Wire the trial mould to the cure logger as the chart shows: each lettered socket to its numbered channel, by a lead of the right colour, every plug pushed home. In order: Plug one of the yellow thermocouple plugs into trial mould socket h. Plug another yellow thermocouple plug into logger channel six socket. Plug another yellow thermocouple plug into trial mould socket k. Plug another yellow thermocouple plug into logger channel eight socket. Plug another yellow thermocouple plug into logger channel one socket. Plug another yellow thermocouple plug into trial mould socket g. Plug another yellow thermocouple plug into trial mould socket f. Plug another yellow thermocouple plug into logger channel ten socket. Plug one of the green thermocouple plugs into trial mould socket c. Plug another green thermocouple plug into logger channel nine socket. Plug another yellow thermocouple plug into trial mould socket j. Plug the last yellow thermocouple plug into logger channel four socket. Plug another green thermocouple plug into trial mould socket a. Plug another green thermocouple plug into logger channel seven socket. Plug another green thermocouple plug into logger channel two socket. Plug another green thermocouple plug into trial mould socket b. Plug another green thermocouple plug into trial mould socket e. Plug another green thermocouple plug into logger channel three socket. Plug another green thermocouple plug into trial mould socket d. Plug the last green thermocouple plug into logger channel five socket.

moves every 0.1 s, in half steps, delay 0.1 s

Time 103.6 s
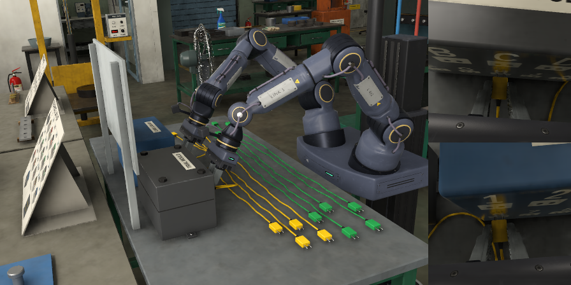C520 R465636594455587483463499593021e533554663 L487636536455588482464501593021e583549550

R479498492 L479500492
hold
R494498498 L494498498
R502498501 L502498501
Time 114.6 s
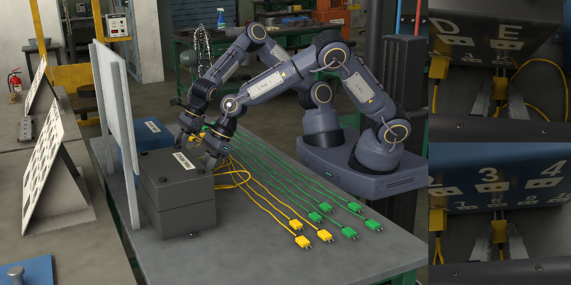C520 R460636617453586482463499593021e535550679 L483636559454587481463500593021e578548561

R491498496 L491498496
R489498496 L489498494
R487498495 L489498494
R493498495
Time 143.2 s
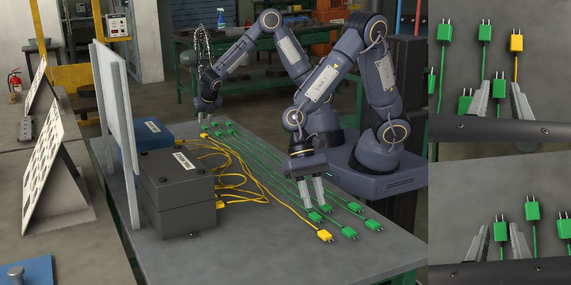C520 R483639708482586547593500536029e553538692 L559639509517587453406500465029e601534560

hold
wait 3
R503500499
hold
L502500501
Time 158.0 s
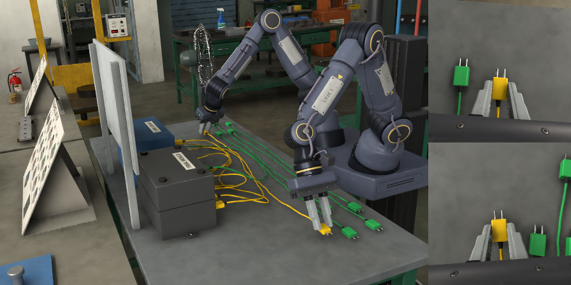C520 R483641683470587540580500560021e551538685 L558640486515587452405500469021e596540551

R486456486500474500500 L465448519500534500500
R482454480500472500500 L455446528498536499500
R480454473500472500500 L445446539500538500500
R479456466500472500500 L438448549500538500500
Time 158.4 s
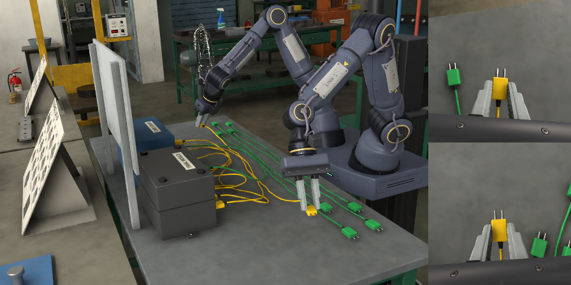C520 R479632679463587534567500574021e556535688 L550629491503586450400500494021e604535553

R478456462499472502500 L435450559500536500500
R480460456499472502500 L429454567500536500500
R480464452500472500500 L430456572500536500500
R480466445500472500500 L429462574500534500500
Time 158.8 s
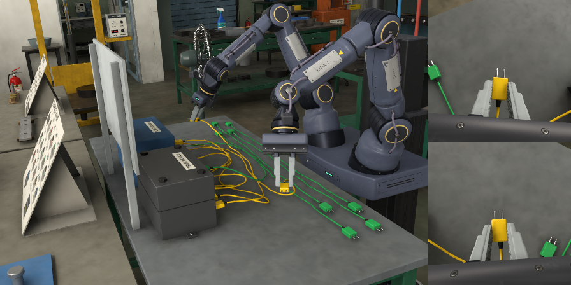C520 R474623669456587524548500588021e559534690 L533617506488586451403500525021e608533556

R481470444500472500500 L430466576500534500500
R484474440500472500500 L430472578500534500500
R484476440500472500500 L431474581500536500500
R482478440499470502500 L433480581502536501500
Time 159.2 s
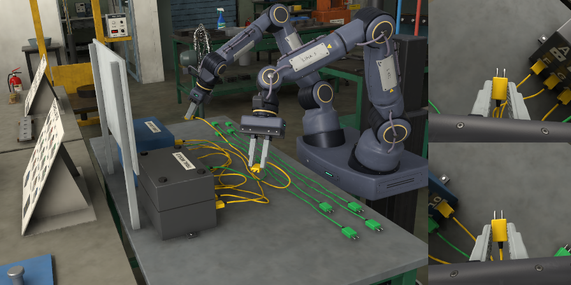C520 R470617657452587515529499596021e557535688 L518611522476586456413501548021e605533559

R484484440497472501500 L437484577501536503500
R486488441498472499500 L438490573499538502500
R487490444500472500500 L445498565500536500500
R486494448500470500500 L449504560500538500500
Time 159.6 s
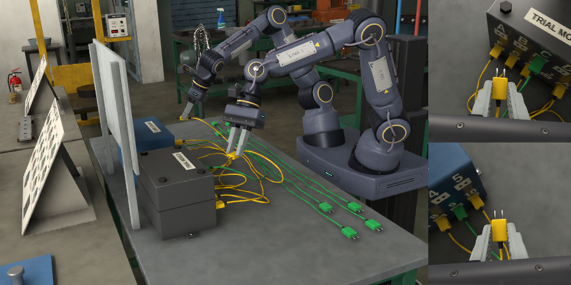C520 R466615646451587506511500599021e555536687 L506609536466586462426501568021e601534561

R486498452500470500500e475516499 L457510550502538501500
R486500458499472502500 L463516542502538501500
R486502463499472502500 L468524533500536500500
R485504466499472502500 L471536525499532502500
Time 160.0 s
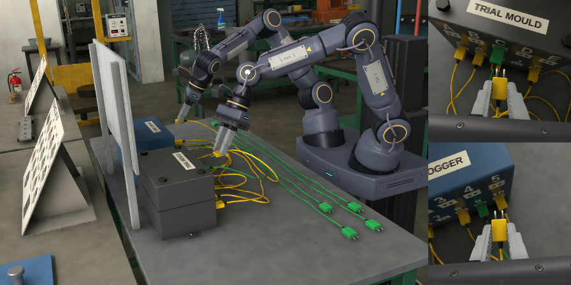C520 R463615636450587495490500599021e550538686 L497612546458587474448500585021e597536560

R485510471500472500500 L471550519499528502500
R487510478500474500500 L474566512500520500500
R487510484498476499500 L478580502
R487510489498482499500 L482578497e455532489
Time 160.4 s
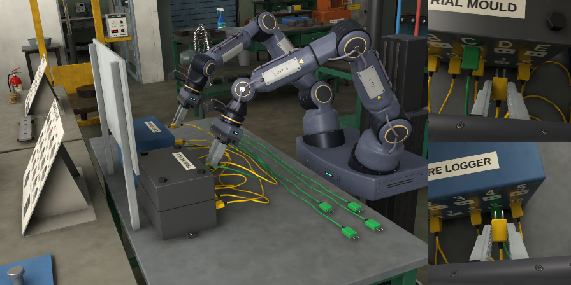C520 R459617630453587484468500595021e545542687 L490627549454587481463501593021e588542558

R488512491500490500500 L487560495e465528491
R491508495 L493538495e478518496
R497502497 L498514499e491508501
Le497502501
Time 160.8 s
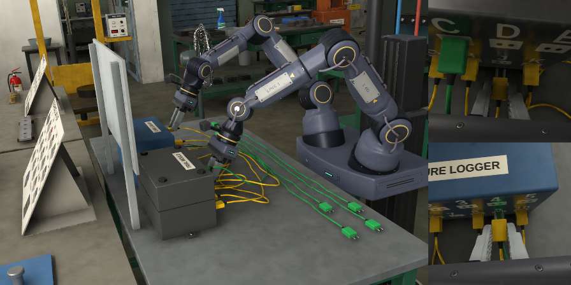C520 R457619628454587482464500593021e542544686 L487636549454587481463501593021e583546557

hold
R502500501500498500500 L503498499
hold
R502498501
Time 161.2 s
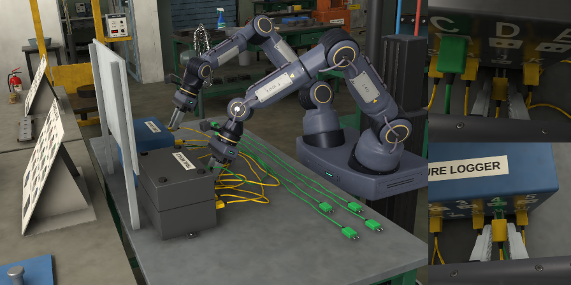C520 R457619629454587481463500593021e542544687 L488636549454587481463501593021e583546557

hold
hold
hold
R503498499
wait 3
R499498497 L498498499502502501500
R495498496502498501500 L494496498
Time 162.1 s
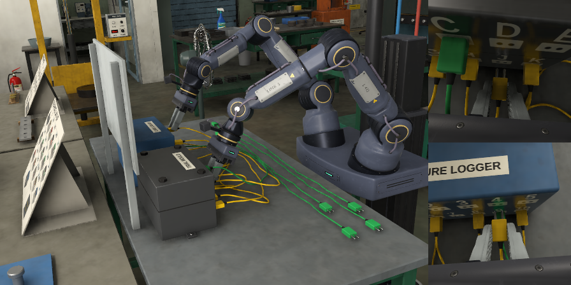C520 R457619628454587481463500593021e542544686 L488636549454587481463501593021e583546557

R491498495 L491498496
R491498496 L489498496
R489498496 L488498493
R489498496 L489498494
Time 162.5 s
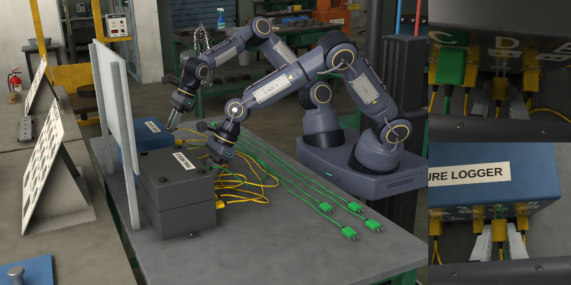C520 R454619627454587482462499593021e540546685 L485636548453587482464500593021e581547555

R493498495 L493498497
L496498499
hold
hold
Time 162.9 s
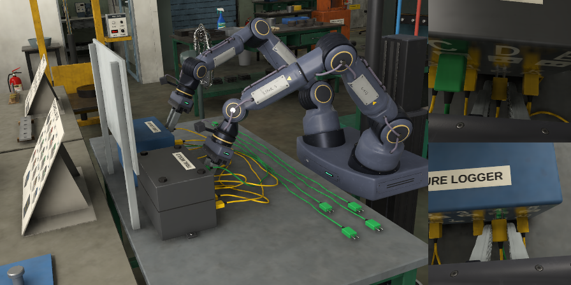C520 R454619627454587482462499593021e539546684 L484636547454587482464500593021e581548555

hold
R491498496 L491498496
R483498494 L483498494
R479498492 L479498492
R478498491 L478498491
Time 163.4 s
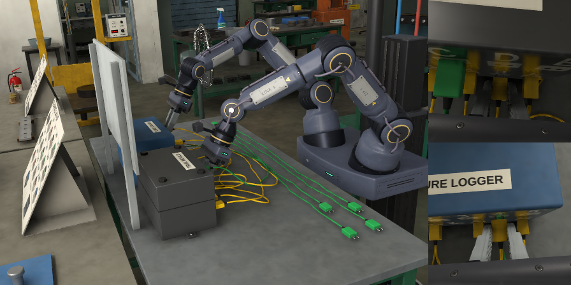C520 R452619626455588482462499593021e538548683 L483636547455587482464500593021e579550555

hold
hold
R496498499 L496498499
R504498501 L504498501
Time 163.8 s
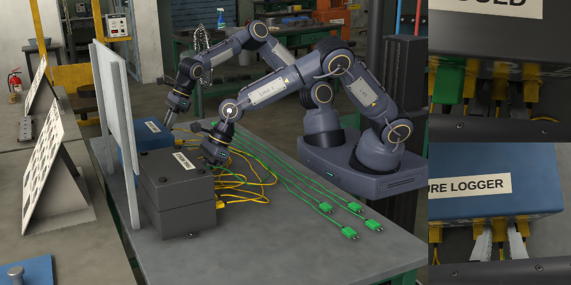C520 R451619626455587482463499593021e537548683 L482636546454587482464500593021e579550555

R506498502 L506498502
hold
hold
hold
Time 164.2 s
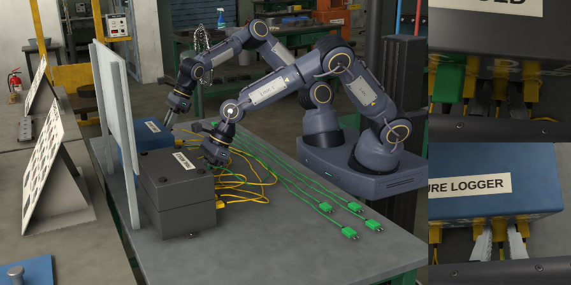C520 R451619626454587482463499593021e538547684 L482636546453587482464500593021e579549555

hold
hold
R506496502 L506496502
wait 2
R506496502500500500510 L507496503500500500510
R506496502500500500508 L507496503500500500508
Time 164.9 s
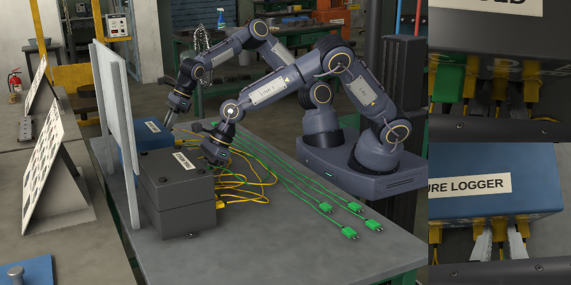C520 R451619626454587482462500593021e539547684 L482636546453587482464500593021e580549555

hold
hold
hold
hold
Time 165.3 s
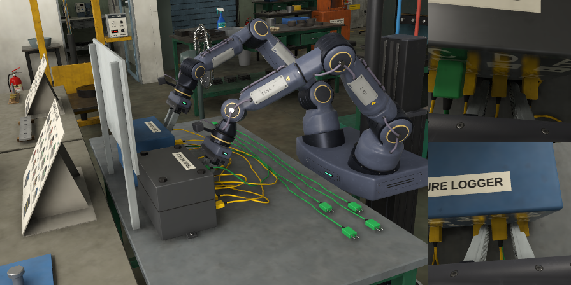C520 R452619626453587482462500593031e539547684 L483635547453587482464500593029e580548555

R506496502500502500500 L504490501
R515488506500504500500 L513472505
R522480510500510500500 L527448508
R523480513500518500500 L539426510
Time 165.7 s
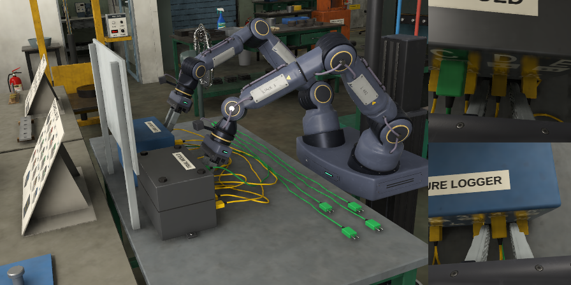C520 R453618627453587483465500593029e541545684 L484632547453587482464500593029e584545556

R522482515500526500500 L554418505
R525484518500530500500 L567420493
R528484521500532500500 L572440480501494498500
R529486526500534500500 L565462471501482498500
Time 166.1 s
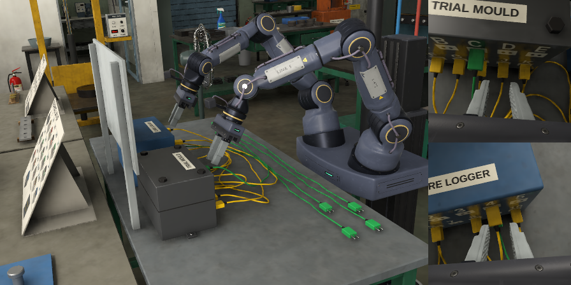C520 R457615630451587490480500598029e545542683 L494617548453586482464500593029e595538555

R530490528500534500500 L557482468500472500500
R530494533502534501500 L551492466500466500500
R534496539502534501500 L555496461500462500500
R535498543500532500500 L557498457500462500500
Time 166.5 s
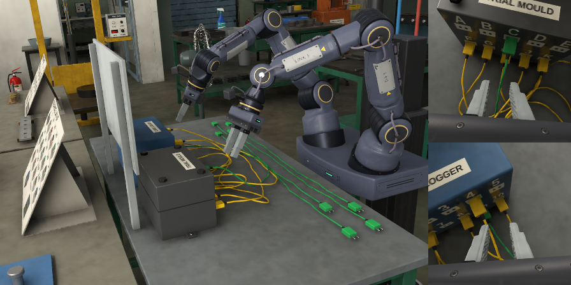C520 R463613636450587503505500600029e551538682 L506612541457587474448500585029e605534556

R537502548500532500500 L563502453500460500500
R540506552500534500500 L566506450498460499500
R540510552500534500500 L569508447498462499500
R541514556500532500500 L573510442500462500500
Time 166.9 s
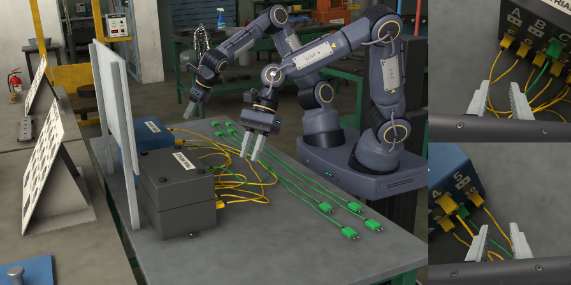C520 R471613646452586515529500596029e556535684 L519613532466587463426500567029e611531557

R542516559500532500500 L578516442501462498500
R544520564500534500500 L584520438501462498500
R544522564500534500500 L585522434500462500500
R544526564501532498500 L585524434500462500500
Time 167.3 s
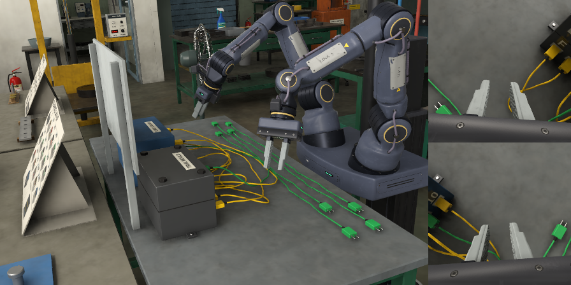C520 R479617658457586526551500586029e561533687 L535616519478587455410500544029e617530557

R542530563501532498500 L582526435500462500500
R540532562500532500500 L582530435500462500500
R539534560500534500500 L582532437498462499500
R538538557500534500500 L581534439498462499500
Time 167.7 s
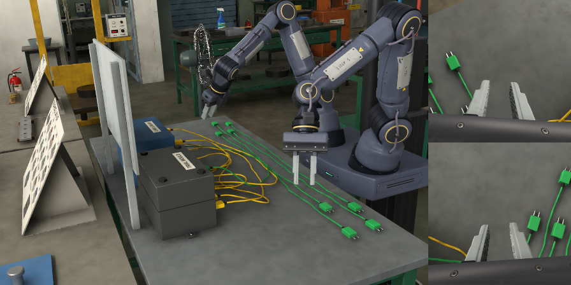C520 R489624673465587536572500569029e564532690 L555623503493587451401499514029e621530555

R534540551500534500500e490506505 L574538445500462500500
R530540546500532500500 L566540450500462500500
R524538537500532500500 L555540461500462500500
R520536527500530500500 L544540470500464500500
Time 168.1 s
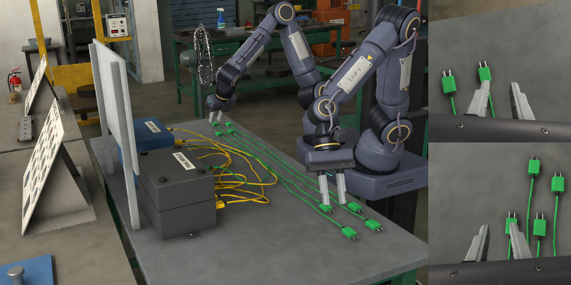C520 R495632682474587543585500552029e563533690 L568631493505587451401500489029e619531553

R513528516500524500500 L531536482500470500500
R509522510500518500500 L519530490500476500500
R504512506500512500500 L508518497498486499500
L502506501498494499500
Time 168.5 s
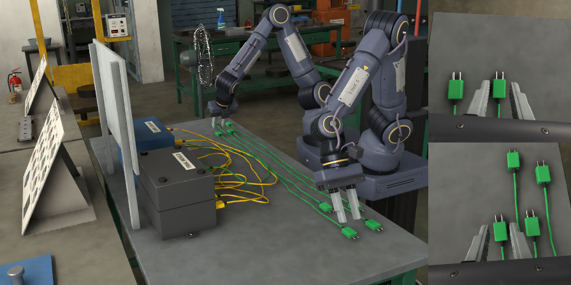C520 R498639687483586547594500534029e558534687 L575639488517587453406500466029e610535551

R502500501 L501500503500498500500
hold
hold
hold
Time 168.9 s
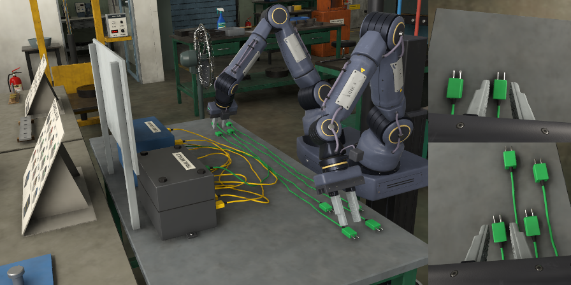C520 R498639687483586547594500533029e558534687 L575640488518587453407500464029e609535550

hold
R498500499 L497500501
hold
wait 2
R502506501500492500500 L502504501
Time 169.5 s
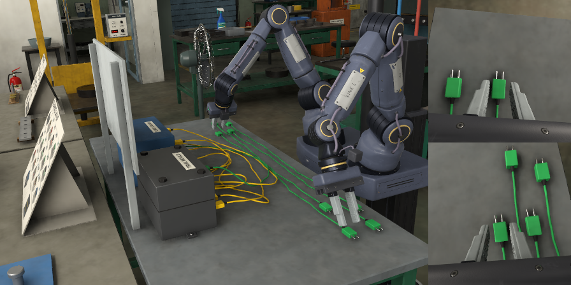C520 R498639687483586547594500533029e557535687 L575640488518587453407500464029e609535550

R503514499500486500500 L504512501
R503520499 L504518501
R502522501 L502520501
R502522501 L502520501
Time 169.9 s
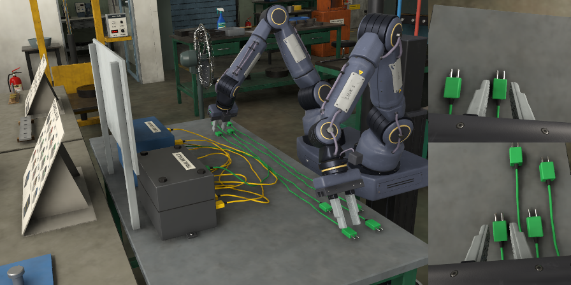C520 R498643686480586546592500539029e556535686 L575643488518587453407500464029e606536550

R504516501 L502514501
L502506501
hold
hold
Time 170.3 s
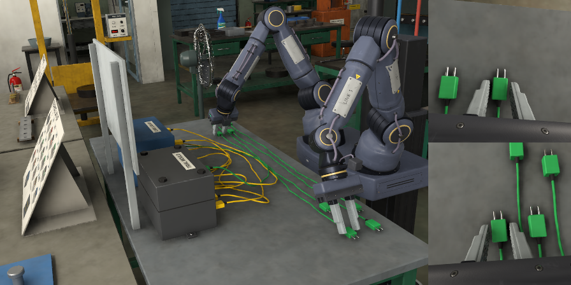C520 R498646686480586546592500539029e554536685 L575645488518587453407500464029e605537550

R500500500500498500471 L502500501500500500471
hold
hold
hold
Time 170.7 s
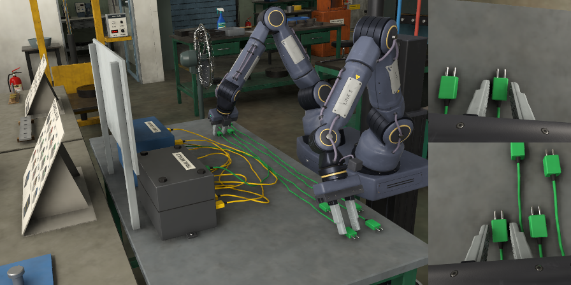C520 R498646686480586546592500540029e554536685 L575646488518587453407500464029e604537549

hold
R502498501
R500490500 L500490500500502500500
R496474499500496500500 L496474500500504500500
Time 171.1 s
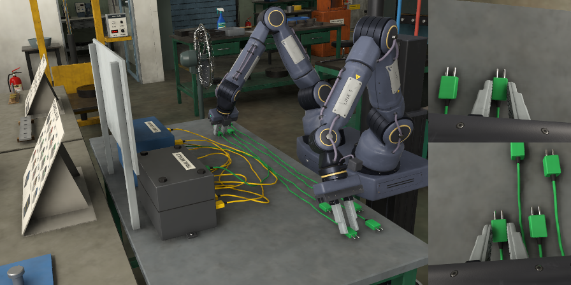C520 R498646686480586546592500540021e554536685 L575645488518587453407500464021e605537549

R489460494500488500500 L487460499500512500500
R482452487500476500500 L477452498500522500500
R473446475500468500500 L465450497500532500500
R467444464500464500500 L453448499500536500500
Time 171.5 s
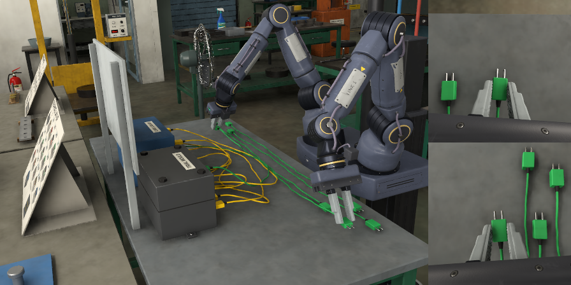C520 R495637684475587543586500551021e559534688 L571637487512587452403500475021e610534551

R461444451500462500500 L443448504499538502500
R461446440500464500500 L434450511499538502500
R461446429500462500500 L425452518500538500500
R464450420499462502500 L424458527500536500500
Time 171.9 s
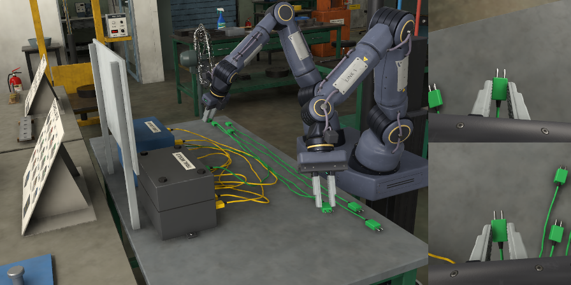C520 R485624671463587534567499574021e562533689 L556625489497587450400500507021e615533552

R468454411499462502500 L419462533500538500500
R470460403500462500500 L417464539500538500500
R474466400500462500500 L415468543500538500500
R477474397498462499500 L418474546499538502500
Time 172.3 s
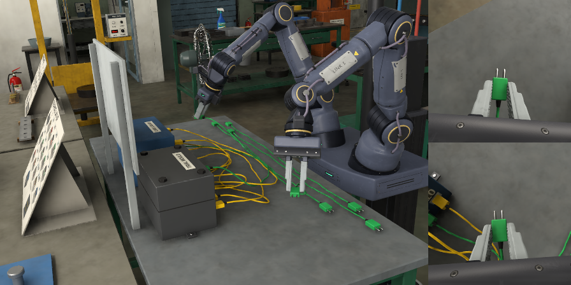C520 R478616650455587522543499590021e559533685 L538618497484587453406501534021e613533552

R480482400497462501500 L422478547499538502500
R482490401499462502500 L423482550499538502500
R485500409499464502500 L430486548502536501500
R488508414500462500500 L434492543500538500500
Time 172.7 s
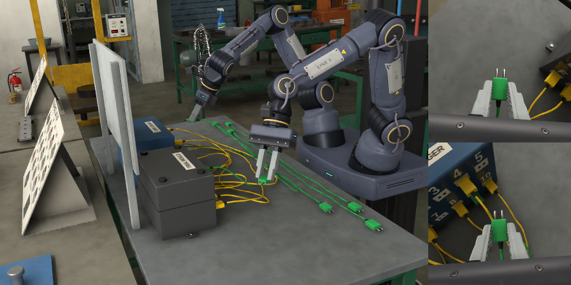C520 R475614632451587510520500598021e555535680 L523615506472586458417500556021e610534552

R487518422500462500500 L440496539500538500500
R486528430500462500500e461524483 L445500537499538502500
R483538442497462501500 L452502531499538502500
R483546455497462501500 L457506524500538500500
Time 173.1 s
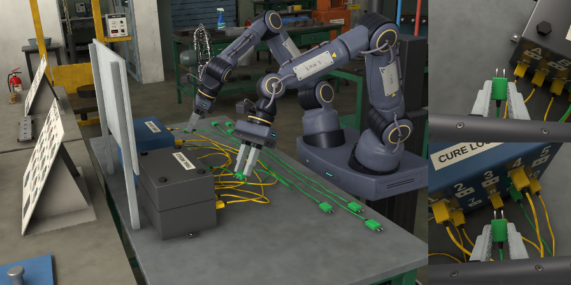C520 R471620614450587495489500599021e546540674 L509614514461586469438500579021e604537550

R482552463499462502500 L464510516502536501500
R481554471500466500500 L471512508502534501500
R484552481498474499500 L477512504499528502500
R485548490 L478512500499520502500
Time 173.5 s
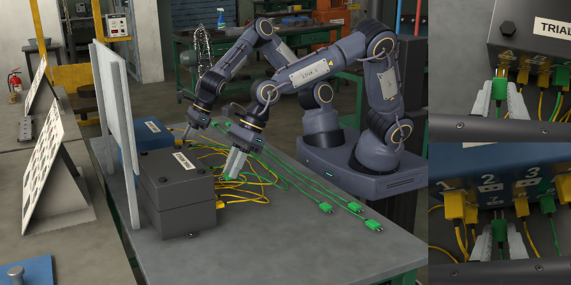C520 R467630608453587484467500594021e541545673 L503617517455587479458500591021e602539546

R489534496500496500500 L485510499500510500500
L494506498
hold
hold
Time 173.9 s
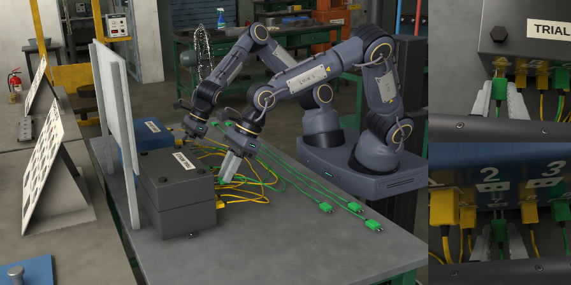C520 R465636607454587482464500593021e536549672 L500619516453587482464500593021e600542543

R502500501
hold
R500500500 L499498502
R496498499499500502500 L496498500500502500500
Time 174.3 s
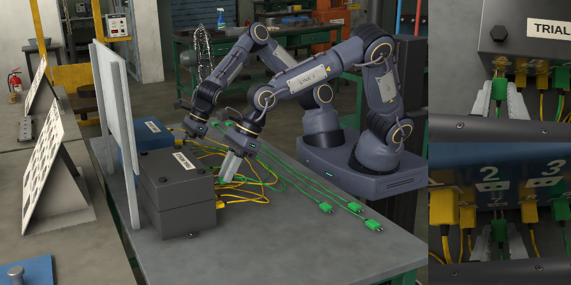C520 R465636607454587482464500593021e536549671 L500619516453587482463500593021e600542543

R493498497 L492498499
R491498496 L491498496
R491500496 L489498496
R489498496 L487498495
